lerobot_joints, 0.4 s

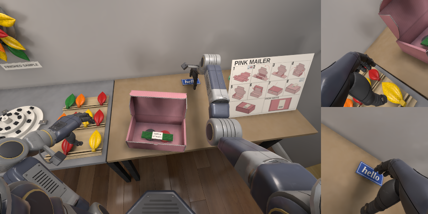R joints -1 57 2 42 0 -62 -2, 732 -192 880, 1 0 -100, 100 2 1, 93, tips 15 -7 124, 21 100 126, 4 101 125, -13 101 121, -28 100 105. L joints 29 2 21 128 48 -100 -47, 367 300 934, 25 -9 -96, -91 32 -26, 75, tips 15 -2 124, 21 -92 125, 4 -92 125, -13 -92 121, -28 -94 107. Torso joints 577. Base. Head 0 52. Camera 108 1 1431, 61 0 -79, 0 -100 0
{"right_j1.pos": -0.7, "right_j2.pos": 57.2, "right_j3.pos": 2.1, "right_j4.pos": 42.2, "right_j5.pos": -0.3, "right_j6.pos": -61.7, "right_j7.pos": -2.3, "right_grip.pos": 97, "right_thumb_x.pos": 14.7, "right_thumb_y.pos": -7.5, "right_thumb_z.pos": 124.0, "right_index_x.pos": 20.6, "right_index_y.pos": 100.3, "right_index_z.pos": 125.6, "right_middle_x.pos": 4.1, "right_middle_y.pos": 101.0, "right_middle_z.pos": 125.0, "right_ring_x.pos": -12.6, "right_ring_y.pos": 101.4, "right_ring_z.pos": 121.4, "right_little_x.pos": -28.1, "right_little_y.pos": 99.7, "right_little_z.pos": 104.9, "left_j1.pos": 29.1, "left_j2.pos": 2.0, "left_j3.pos": 20.8, "left_j4.pos": 127.9, "left_j5.pos": 48.1, "left_j6.pos": -100.4, "left_j7.pos": -47.1, "left_grip.pos": 79, "left_thumb_x.pos": 15.4, "left_thumb_y.pos": -1.6, "left_thumb_z.pos": 124.3, "left_index_x.pos": 20.7, "left_index_y.pos": -92.3, "left_index_z.pos": 125.1, "left_middle_x.pos": 3.6, "left_middle_y.pos": -91.6, "left_middle_z.pos": 125.2, "left_ring_x.pos": -12.6, "left_ring_y.pos": -91.9, "left_ring_z.pos": 121.4, "left_little_x.pos": -27.8, "left_little_y.pos": -94.0, "left_little_z.pos": 107.5, "t1.pos": 577.2, "forward.pos": 0.0, "left.pos": 0.0, "turn_left.pos": 0.0, "pan.pos": 0.1, "tilt.pos": 52.1}

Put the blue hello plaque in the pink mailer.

{"right_j1.pos": -0.6, "right_j2.pos": 57.3, "right_j3.pos": 2.1, "right_j4.pos": 41.7, "right_j5.pos": -0.1, "right_j6.pos": -61.2, "right_j7.pos": -2.7, "right_grip.pos": 97, "right_thumb_x.pos": 14.8, "right_thumb_y.pos": -8.0, "right_thumb_z.pos": 124.1, "right_index_x.pos": 20.5, "right_index_y.pos": 100.2, "right_index_z.pos": 125.4, "right_middle_x.pos": 4.2, "right_middle_y.pos": 101.0, "right_middle_z.pos": 124.9, "right_ring_x.pos": -12.5, "right_ring_y.pos": 101.6, "right_ring_z.pos": 121.4, "right_little_x.pos": -27.6, "right_little_y.pos": 100.5, "right_little_z.pos": 104.8, "left_j1.pos": 28.9, "left_j2.pos": 2.1, "left_j3.pos": 20.6, "left_j4.pos": 127.8, "left_j5.pos": 47.8, "left_j6.pos": -100.2, "left_j7.pos": -46.9, "left_grip.pos": 79, "left_thumb_x.pos": 15.5, "left_thumb_y.pos": -1.6, "left_thumb_z.pos": 124.3, "left_index_x.pos": 20.6, "left_index_y.pos": -92.3, "left_index_z.pos": 125.1, "left_middle_x.pos": 3.7, "left_middle_y.pos": -91.8, "left_middle_z.pos": 125.2, "left_ring_x.pos": -12.5, "left_ring_y.pos": -91.6, "left_ring_z.pos": 121.4, "left_little_x.pos": -27.8, "left_little_y.pos": -93.2, "left_little_z.pos": 107.6, "t1.pos": 577.2, "forward.pos": 39.2, "left.pos": -41.8, "turn_left.pos": 2.9, "pan.pos": 0.1, "tilt.pos": 52.1}
